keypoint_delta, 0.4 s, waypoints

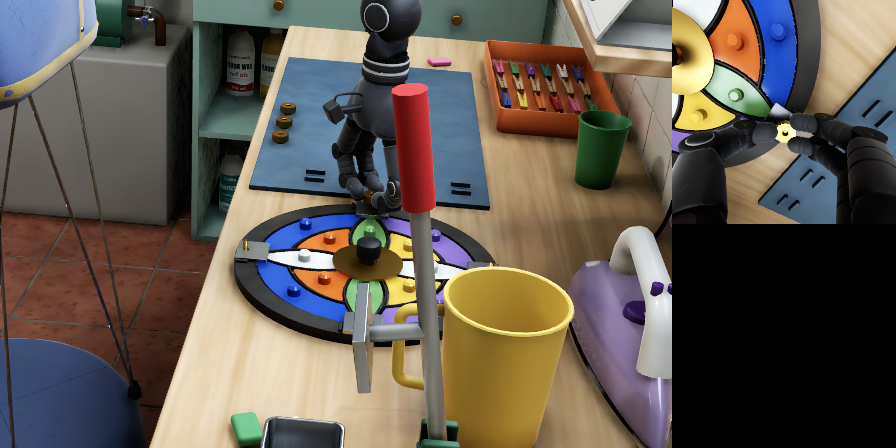R 94 656 1339, -1 100 0, -47 -1 88, 12, tips 0 -19 158, 15 16 158, -15 15 159. Base. Camera 1522, 3 46 89, 100 -7 0

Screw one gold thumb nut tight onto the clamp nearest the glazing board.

R499500500479501510520501492t500508497i500493497m500493496 B500500500
